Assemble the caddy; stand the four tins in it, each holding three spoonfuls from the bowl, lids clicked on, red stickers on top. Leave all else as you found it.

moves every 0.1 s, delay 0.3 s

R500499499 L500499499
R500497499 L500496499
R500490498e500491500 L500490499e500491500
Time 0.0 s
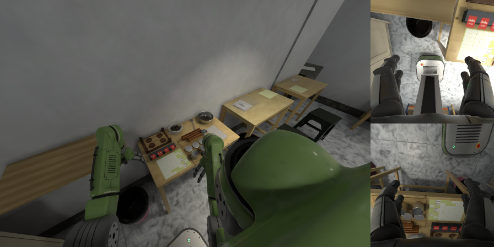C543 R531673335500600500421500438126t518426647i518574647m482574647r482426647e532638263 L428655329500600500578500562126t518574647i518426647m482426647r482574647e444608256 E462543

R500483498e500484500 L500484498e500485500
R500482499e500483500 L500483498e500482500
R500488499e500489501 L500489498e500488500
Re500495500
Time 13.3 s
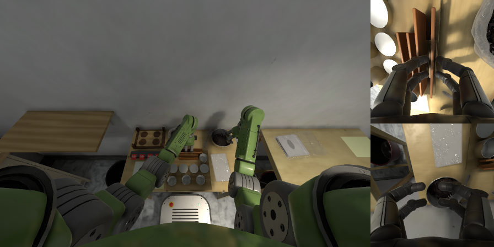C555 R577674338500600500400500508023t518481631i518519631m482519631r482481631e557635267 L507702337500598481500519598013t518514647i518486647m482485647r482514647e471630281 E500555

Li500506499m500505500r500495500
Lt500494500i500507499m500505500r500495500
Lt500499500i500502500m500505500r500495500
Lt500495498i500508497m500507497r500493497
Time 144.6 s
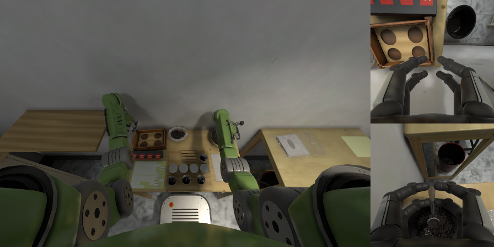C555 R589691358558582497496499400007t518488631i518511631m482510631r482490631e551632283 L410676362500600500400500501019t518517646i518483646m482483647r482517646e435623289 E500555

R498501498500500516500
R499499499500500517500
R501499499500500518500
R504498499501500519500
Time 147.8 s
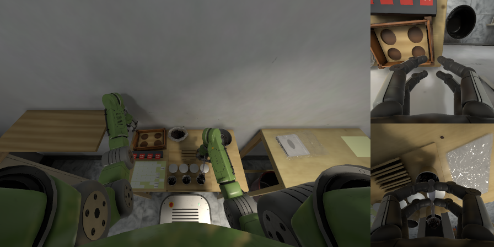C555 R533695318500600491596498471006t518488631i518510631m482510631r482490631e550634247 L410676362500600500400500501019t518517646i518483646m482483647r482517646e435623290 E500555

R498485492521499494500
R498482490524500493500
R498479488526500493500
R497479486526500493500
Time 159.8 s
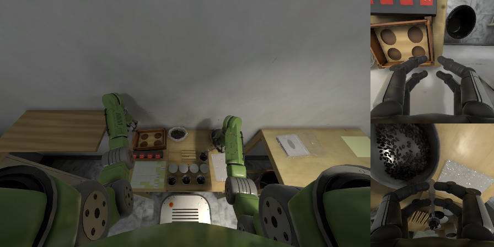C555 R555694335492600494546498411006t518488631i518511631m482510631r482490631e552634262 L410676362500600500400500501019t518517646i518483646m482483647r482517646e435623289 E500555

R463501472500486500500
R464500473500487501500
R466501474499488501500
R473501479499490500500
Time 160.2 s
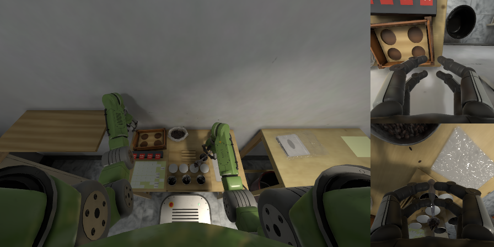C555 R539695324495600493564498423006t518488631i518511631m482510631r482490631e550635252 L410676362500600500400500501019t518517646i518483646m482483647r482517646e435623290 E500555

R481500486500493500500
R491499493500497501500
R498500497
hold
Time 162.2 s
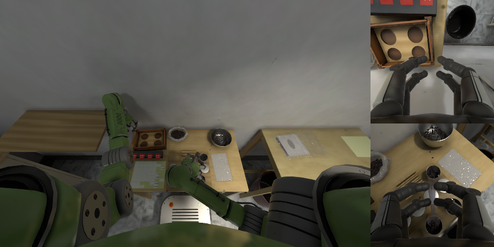C555 R516676304543573553578500437006t518488631i518511631m482510631r482490631e559632241 L410676362500600500400500501019t518517646i518483646m482483647r482517646e435623290 E500555

R506480504499502500500
R520479516496505502500
R533482527497509502500
R547490535499515501500
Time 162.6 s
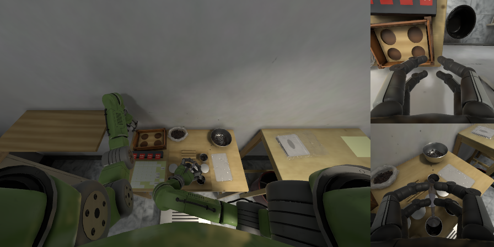C555 R513671301551559563578500437006t518488631i518511631m482510631r482490631e557631243 L410676362500600500400500501019t518517646i518483646m482483647r482517646e436623290 E500555

R555496541500519500500
R559499543501520499500
R559499544501520499500
R559499543501520499500
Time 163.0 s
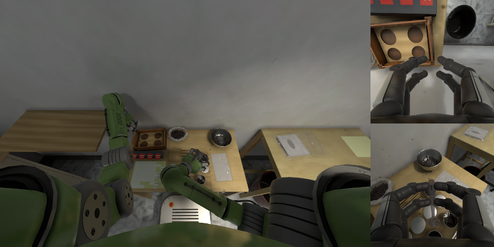C555 R526664311557563553569500427006t518488631i518511631m482510631r482490631e558629240 L410676362500600500400500501019t518517646i518483646m482483647r482517646e435623290 E500555

R558499543501520498500
R557499543501520498500
R557499543501520499500
R556499542501520499500
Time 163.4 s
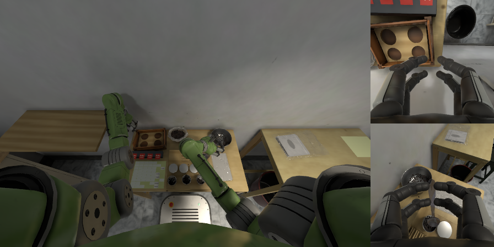C555 R552664329570562534544499410006t518488631i518511631m482510631r482490631e550632244 L410676362500600500400500501019t518517646i518483646m482483647r482517646e435623290 E500555

R553500540502519499500
R544507534502516498500
R533516525501512497500
R520527513501506495500
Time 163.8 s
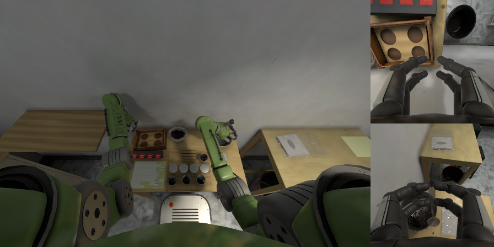C555 R576664347579561511515498401006t518488631i518511631m482510631r482490631e545631265 L410676362500600500400500501019t518517646i518483646m482483647r482517646e435623290 E500555

R509534504501501493500
R503532499501499494500
R501526498
R502522499501499508500
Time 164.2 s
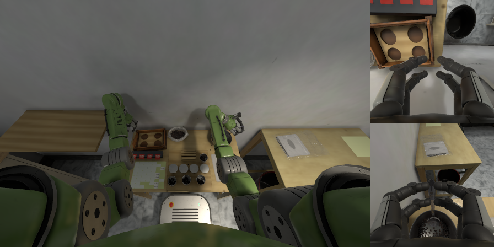C555 R591672357583555496496499400006t518488631i518511631m482510631r482490631e546629283 L410676361500600500400500501019t518517646i518483646m482483647r482517646e435623289 E500555

R503520499500500519500
R501520499500500526500
R497521499501500527500
R492520499501500526500
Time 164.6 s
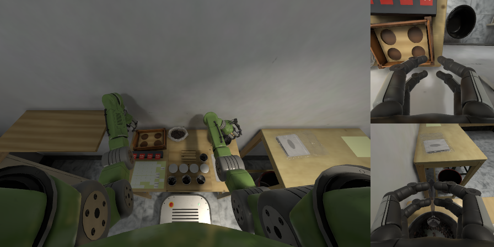C555 R591682358583555497497500400006t518488631i518511631m482510631r482490631e547631284 L410676362500600500400500501019t518517646i518483646m482483647r482517646e436623289 E500555

R489518499501500523500
R490513499500500521500
R493508499500500519500
R495503500501500517500
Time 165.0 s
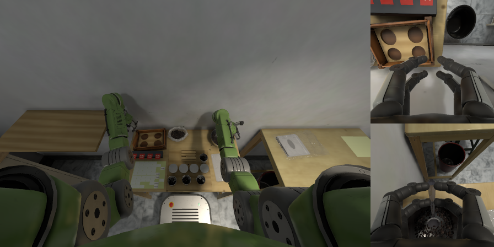C555 R589692358557582497496499400007t518488631i518511631m482510631r482490631e551631283 L410676362500600500400500501019t518517646i518483646m482483647r482517646e435623289 E500555

R497501499501500516500
R500500499500500517500
R502499499500500518500
R504498499500500519500
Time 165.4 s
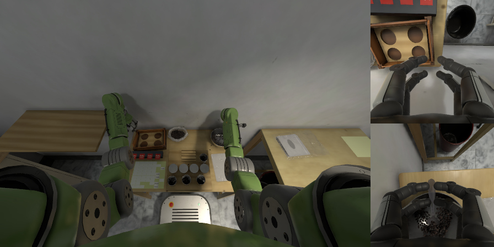C555 R585696358533594497497498400007t518488631i518511631m482510631r482490631e555631283 L410676362500600500400500501019t518517646i518483646m482483647r482517646e435623289 E500555

R506497499501500520500
R506492499501500517500
R504489498500499513500
R496492496500496507500
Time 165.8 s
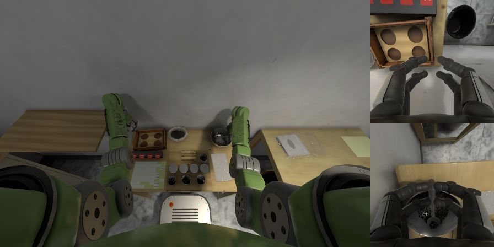C555 R584696358507600497498497400006t518488631i518511631m482510631r482490631e561629285 L410676362500600500400500501019t518517646i518483646m482483647r482517646e435623289 E500555

R486497493500493502500
R475499489500488500500
R468500486500485500500
R463501485500483500500
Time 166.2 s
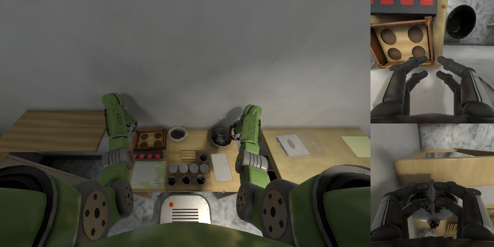C555 R585693357488599497501497400006t518488631i518511631m482510631r482490631e566626286 L409676362500600500400500501019t518517646i518483646m482483647r482517646e435623289 E500555

R461501484500482500500
R460500484500482499500
R458500483500482500500
R457501482500482500500
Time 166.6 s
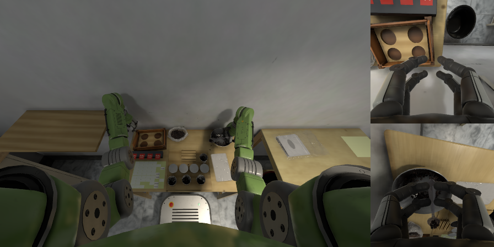C555 R570694351489599495524498403006t518488631i518511631m482510631r482490631e558630278 L410676362500600500400500501019t518517646i518483646m482483647r482517646e435623289 E500555

R456501482500482500500
R454500481500482500500
R454500480500482501500
R452500480500482501500
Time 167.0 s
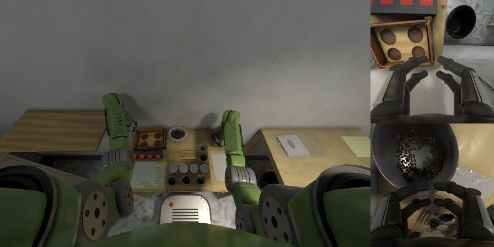C555 R552694344492599493549498413006t518488631i518511631m482510631r482490631e551632271 L410676362500600500400500501019t518517646i518483646m482483647r482517646e435623289 E500555

R451501479500482501500e489499489
R451501478500482500500e490498490
R450501476500482500500e490499491 Le500499501
R449501475500482501500
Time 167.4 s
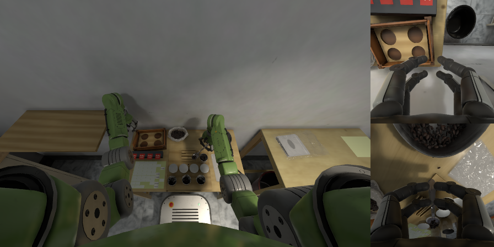C555 R534694337495600492568498427006t518488631i518511631m482510631r482490631e548633266 L410676362500600500400500501019t518517646i518483646m482483647r482517646e435623289 E500555

R448500474500482501500
R449500474500483501500
R452500475500484501500
R463500480500488501500
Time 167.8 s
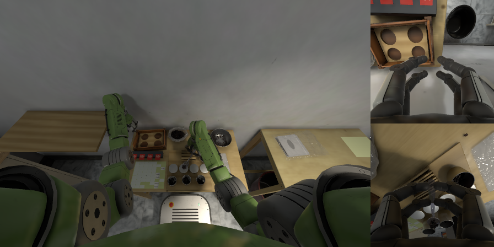C555 R513696328498600491585497448006t518488631i518511631m482510631r482490631e543633261 L410677362500600500400500501019t518517646i518483646m482483647r482517646e435624289 E500555

R475500486500492501500
R488499493500496501500
R497499497
hold
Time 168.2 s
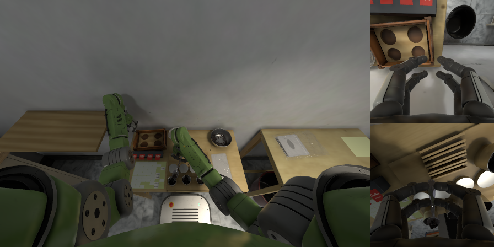C555 R493696318500600491595497469006t518488631i518511631m482510631r482490631e539633260 L410677362500600500400500501019t518517646i518483646m482483647r482517646e436624290 E500555

hold
hold
R500494498507500498500
R500489497515500496500
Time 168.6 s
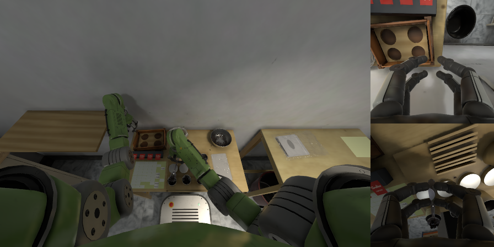C555 R490696316500600491596498472006t518488631i518511631m482510631r482490631e538633260 L410677362500600500400500501019t518517646i518483646m482483647r482517646e435624290 E500555

R499484494521500494500
R499482491524500493500
R498479488526500493500
R498478486526500493500
